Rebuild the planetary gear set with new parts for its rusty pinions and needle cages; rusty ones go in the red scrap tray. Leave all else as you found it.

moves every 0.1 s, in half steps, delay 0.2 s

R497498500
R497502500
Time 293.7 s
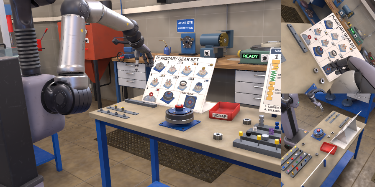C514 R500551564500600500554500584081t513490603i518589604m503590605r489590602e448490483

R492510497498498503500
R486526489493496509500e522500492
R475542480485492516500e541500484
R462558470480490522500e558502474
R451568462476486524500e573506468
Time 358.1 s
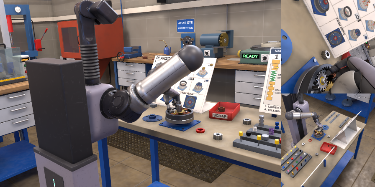C514 R533603562513598487568501573025t513513604i512565606m505536562r492534555e540534484

R508436493517500516500
R517436484517500518500
R535448464e507554420
R553468449505498507500e513578421
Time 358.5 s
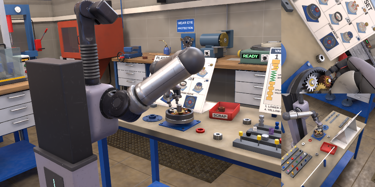C514 R534594561506600494568500573025t513513604i512565606m505536562r492534555e540536476

R557504444e516592429
R552534451
R533548468
R516544483
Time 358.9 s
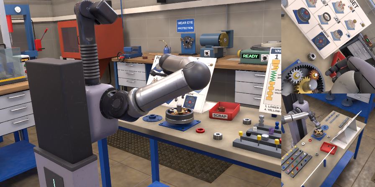C514 R541588554500600500567500574025t513513604i512565606m505536562r492534555e542547463

R505530496
hold
hold
hold
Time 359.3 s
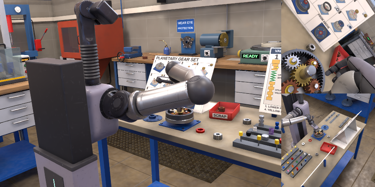C514 R546595550500600499567501574025t513513604i512565606m505536562r492534555e543556458

hold
R497510501
R497520501
R496528500
R497532501
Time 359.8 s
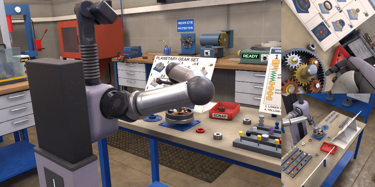C514 R546596550500600499567501574025t513513604i512565606m505536562r492534555e543556458

R497532501
R497528501
R497518501
hold
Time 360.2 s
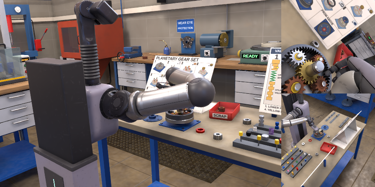C514 R546602550500600499567501574025t513513604i512565606m505536562r492534555e543558458

hold
hold
Rt500504500i500495500
Rt500505500i500494500
Ri500494500
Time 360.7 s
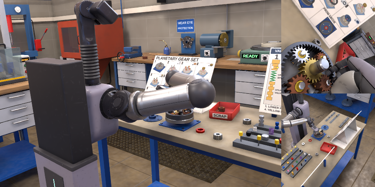C514 R545604550500600499567501574025t513513604i512565606m505536562r492534555e543558458

Rt500504500i500494500
Rt500504500i500499499
Rt500502500i501495499
Rt500507499i501490498m500500499r500500499
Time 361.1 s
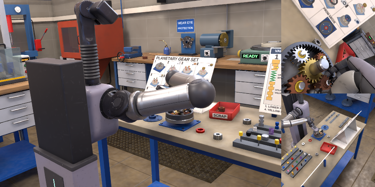C514 R545604550500600499567501574018t513518604i512560606m505536562r492534555e543558458

Rt501512497i502485496m500500497r500500497
R499496502t501511498i502487497
R499484502t501506499i501492499m500500497
R497470501t500504499i500494499m500500497r500500498
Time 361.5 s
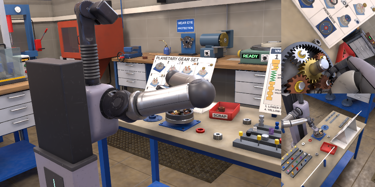C514 R546604550500600499567501574016t513519604i513558605m505536561r492534554e543558458

R497458501r500500498
R498452499m500500498r500500498
R499446502t501507499i501493498m500500498r500500498
R504444505t501509498i501492498r500500498
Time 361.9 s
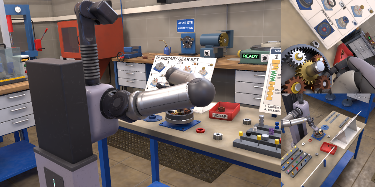C514 R546600550500600499567501574017t513518604i512558606m505536557r492534551e543557458

R522444514t501511498i501491498m500501498r500501498
R543448525t501512497i502489497
R573464542t501513497i502488497m500501498r500501499
R596484554t501513497i502487496r500501499e513476548
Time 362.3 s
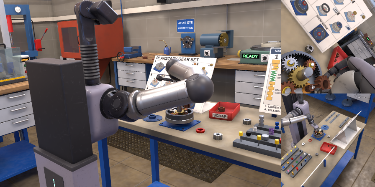C514 R547591550500600499567501574016t513518604i512557605m505536555r492534549e542554459

R612506562t501514497i502486496
R617520565
R617530565r500501499
R615534564
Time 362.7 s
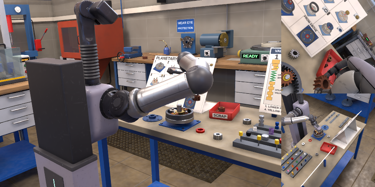C514 R561587559499600499567501574016t513519604i513557605m505537553r492536548e544549466

R616534563
R616534563
R616534563e518528601
R614536563
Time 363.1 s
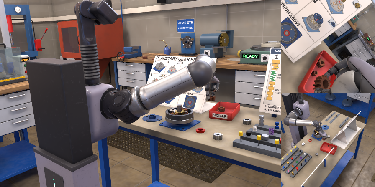C514 R581593570499600499567502574016t513519604i513557605m505537553r492537547e547546480

R598550555
R578562544
R548570526
R523568512
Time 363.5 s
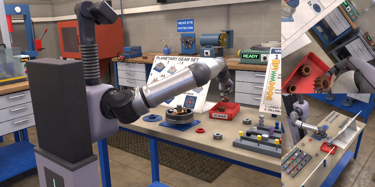C514 R600599580499600499567502574016t513519604i513557605m505537553r492537547e549552498

R505556503
R498540499
R498520499
R498508499
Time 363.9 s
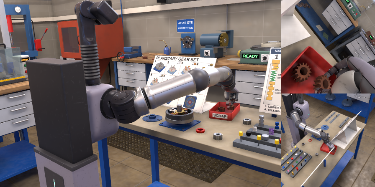C514 R607611584499600499567501574016t513519604i513557605m505537553r492537547e550558505

hold
hold
hold
hold
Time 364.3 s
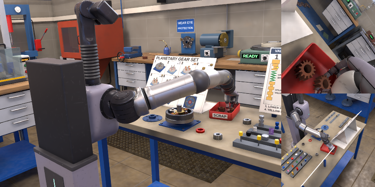C514 R607614584500600499567501574016t513519604i513557605m505537553r492537547e550559505

hold
R496498498
hold
hold
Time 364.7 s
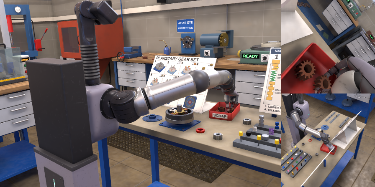C514 R607614584500600499567501574016t513519604i513557605m505537553r492537547e550559505

R498498499
hold
hold
Rt501511498i501490498
Rt500504499i500496499
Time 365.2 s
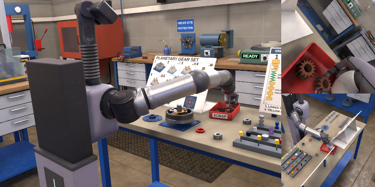C514 R607614584500600499567501574016t513519604i513557605m505537553r492537547e550559505

R498496499t500499500i500501500
Rt500498500i500502500
Rt500497500i500503500
hold
Rt500498500
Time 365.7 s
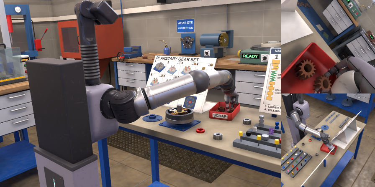C514 R607614584500600499567501574020t513517604i512560605m505537553r492537547e550559505

Rt500499500i500501500
Ri500501500m500499504r500499504
Ri500501500m500499506
R497494501i500501500m500499507r500499504
R497478501m500500505r500499504
R497460501m500500503r500499504
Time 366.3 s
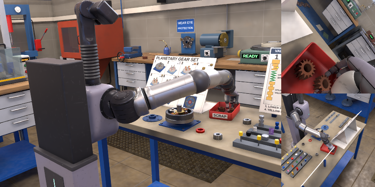C514 R607613583500600499567501574022t513515604i512562605m505536557r492536550e550559505

R496442500r500499504
R490432497m500500501e497478489
R475426487
R457428475
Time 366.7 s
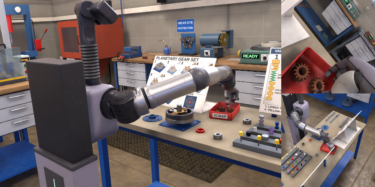C514 R607607584500600499567501574022t513515604i512563605m505536561r492534555e549557505

R429440459
R408454448
R391466441e489474394
R386472438
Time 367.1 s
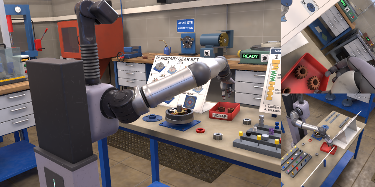C514 R599596579500600499567500574022t513515604i512563605m505536562r492534556e549551497

R384474437
R385474436
R384474437
R385476436
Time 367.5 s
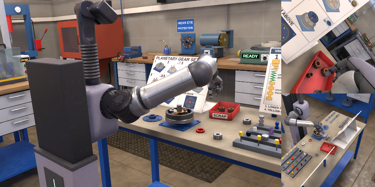C514 R580591568500600500567500574022t513515604i512563605m505536562r492534556e547547480

R384480437e484526428
R386490437499500502500
R396510444
R410532452
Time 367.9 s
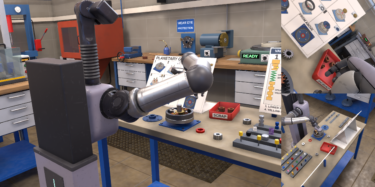C514 R561587557501600500567500574022t513515604i512563605m505536562r492534556e544548466

R440546468
R466548484
R487534495
hold
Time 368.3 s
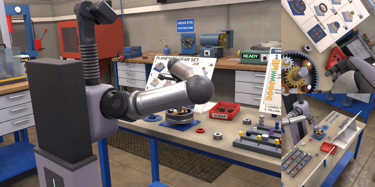C514 R548592549500600500567500574022t513515604i512563605m505536562r492534556e542555457

hold
hold
hold
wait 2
R499500502
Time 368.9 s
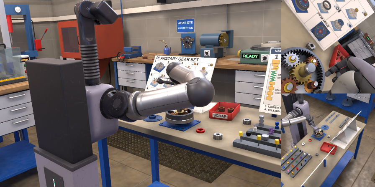C514 R547596549500600499567501574022t513515604i512563605m505536562r492534556e542557457

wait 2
R499510502t500505500i500495500
R498520504
R499530502
R497532501t500503500i501496499
R497532501t499501500i500499500
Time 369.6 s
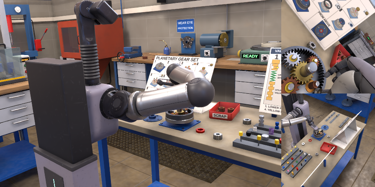C514 R547598549500600499567501574016t513519604i512559605m506536562r492534556e543557457

R497530501t500502499i501496499
R497522501t500500501i500501500
R499510502t500499500
hold
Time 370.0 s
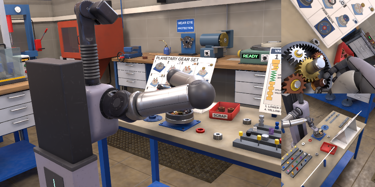C514 R547603549500600499567501574012t513521604i513556605m506536562r492534556e543559457

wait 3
Rt500504500i500497500
hold
Ri500497500
Rt500504500i500497500
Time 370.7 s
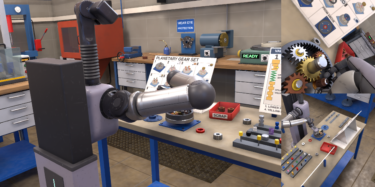C514 R547604549500600499567501574014t513521604i513557605m506536562r492534556e543559457

Ri500497500
Rt500503500i500497500
Rt500503500i500497500
Rt500499500i500496500
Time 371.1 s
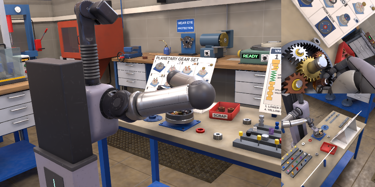C514 R547604549500600499567501574007t513525604i513553605m506536562r492534556e543559457

Rt500499500i499500500
Rt500505499i500496499r500500499
Rt501509498i501493498m500500497r500500497
hold
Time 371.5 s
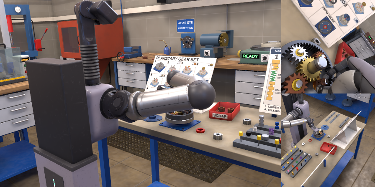C514 R547604549500600499567501574006t513525604i513551605m506536562r492534556e543559457

R499492502t500508498i501492497
R499478502m500500497r500500498
R499462502r500500498
R497454501i501493498m500500497r500500498
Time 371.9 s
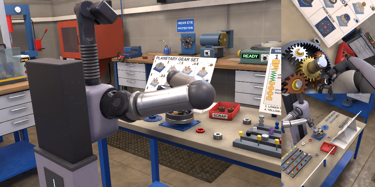C514 R547604549500600499567501574004t513527604i513550605m506536559r492534553e543559457

R498450499
R500450500t501509498m500500497r500500498
R510446503
R525444509
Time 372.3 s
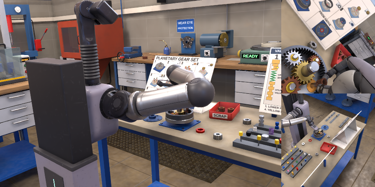C514 R547597549500600499567501574004t512527604i513550605m506536556r492534551e543557457

R553454520t501508498m500501499r500501498
R585474528
R608498535
R621520538e517492541
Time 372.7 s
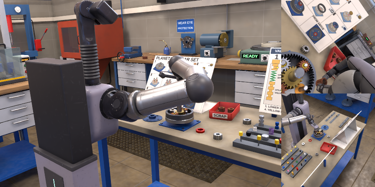C514 R551588550500600499567501574004t513528604i513551605m506537554r492534549e542553458

R625532538m500501499r499501499e520496547
R625540538e521498554
R625544538e521498561
R624544540e521502570
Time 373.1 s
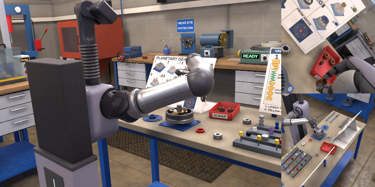C514 R570590557499600499567501574004t513528604i513551605m506538553r492535547e544551465

R613552536
R593564530
R565572519
R535574510
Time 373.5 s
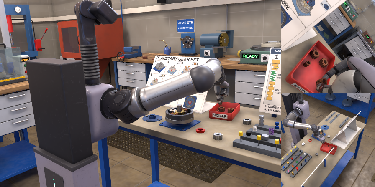C514 R591598563499600499567502574004t513528604i513551605m506538552r491536547e548551476

R512564504
R502548501
R498530499
R498516499
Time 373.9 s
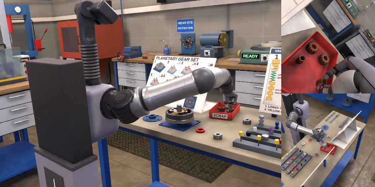C514 R600610566499600499567501574004t513528604i513551605m506538552r491536547e550554483

hold
hold
hold
hold
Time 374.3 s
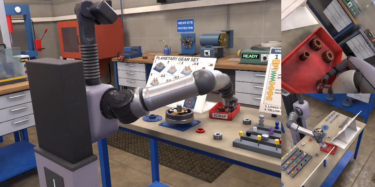C514 R600614566500600500567501574004t513528604i513551605m506538552r491536547e550555483

Rt500506498i501494498
R497498501t500502499i500498499
Rt500499500i500501500
Rt500498500i500502500
Rt500497500i500503500
Rt500496500i500504500
Rt500494500i500506500m500498503r500499504
Rm500499505
Rr500499504
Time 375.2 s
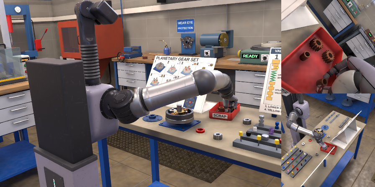C514 R600614566500600499567501574010t513524604i513554605m506538552r491536547e550555483

Rm499500505r501499505
Rm499500505
R498496499r500499503
R498492499m500500502r500500502
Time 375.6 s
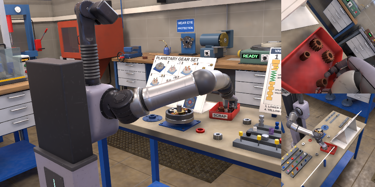C514 R600614566500600499567501574016t512520604i513559605m506537558r491534552e550555483

R498478499m500500501
R497460501m500500501
R495440502
R488430501e494484490
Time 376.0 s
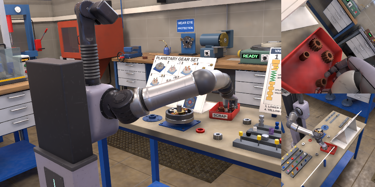C514 R600613566500600499567501574016t512520604i513559605m505537561r492534555e550555483

R468430501500496500500
R441438500500494500500
R406458502500490500500
R382478504500490500500
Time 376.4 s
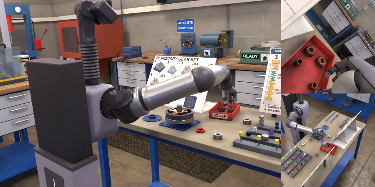C514 R598602566500600500567501574016t512520604i513559605m505537562r492534556e549552481

R371492512500490500500
R369496525500488500500e491486491
R372498540500486500500e495482513
R374500553499482502500e496478532
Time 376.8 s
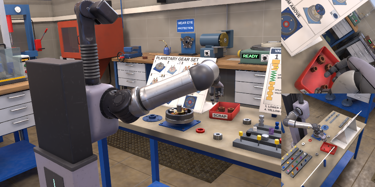C514 R580597566500600500563500578016t512520604i513559605m505537562r492534556e547549475

R376500561499482502500e496470550
R377500563499482502500e493466560
R378498566500484500500e488464569
R378500566500484500500e485464574
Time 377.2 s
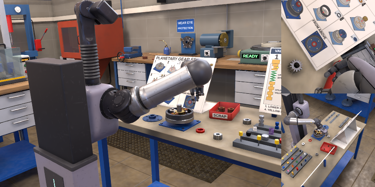C514 R559597574500600500555500583016t512520604i513559605m505537562r492534556e546545479

R379500564500486500500e480466580
R379498564500486500500e476466582
R379500564500486500500e470470586
R379500564502484501500e464474588
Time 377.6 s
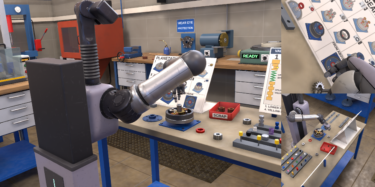C514 R538597585500600499547500588016t512520604i513559605m505537562r492534556e543539492

R378500566502484501500e459478589
R378498566502486501500e453482591
R379498564500486500500e449486591
R379498564500486500500e445490589
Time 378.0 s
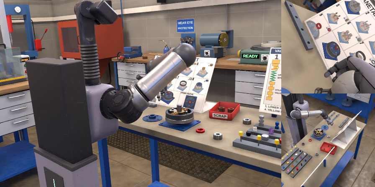C514 R518597596501600499540500592016t512520604i513559605m505537562r492534556e537534507

R377500563500484500500e441496589
R377500563502484501500e436502586
R379500564502486501500e431506581
R379498564502486501500e428512579
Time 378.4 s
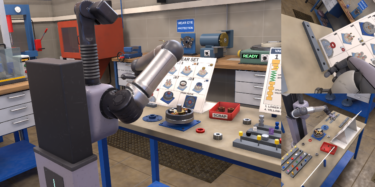C514 R497597607501600499532501595016t512520604i513559605m505537562r492534556e528532523

R380500563500486500500e423518576
R383502562500484500500e423524572
R393514556500484500500
R409528546502484501500
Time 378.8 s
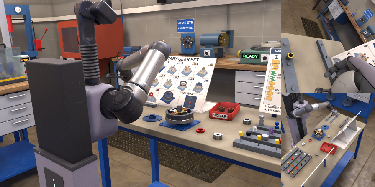C514 R477597618501600499524501597016t512520604i513559605m505537562r492534556e515533536

R437540532502488501500
R466544516502492501500
R487532507
hold
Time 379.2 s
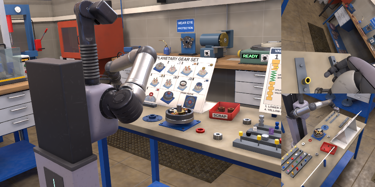C514 R461601626501600499515501599016t512520604i513559605m505537562r492534556e504538546

hold
hold
hold
hold
